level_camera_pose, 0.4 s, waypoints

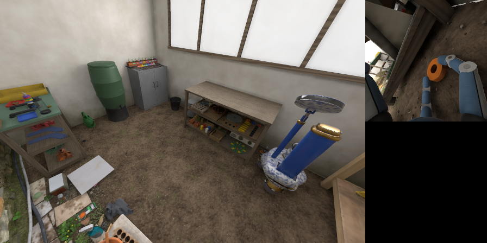R 1405 1555 1314, -72 21 66, 16 98 -13, 106, tips 0 -112 126, 30 17 146, -30 19 147. Base. Camera 1591, 3 60 80, 100 -4 0
R851889579428521566516598487106t500500500i500500500m500500500 B500500500

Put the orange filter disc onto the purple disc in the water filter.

R855889575427521566516598487091i495501499m506499499
